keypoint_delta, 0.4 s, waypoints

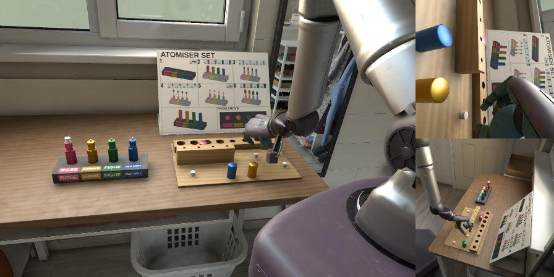R 182 423 767, 24 79 56, -86 -9 51, 11, tips 15 28 124, 15 66 126, 6 43 74, -10 40 66, -21 39 59. Camera 479, 3 47 88, 100 -7 0

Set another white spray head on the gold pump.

R511481526480533440482530457t500500500i500500500m500500500r500500500l500500500
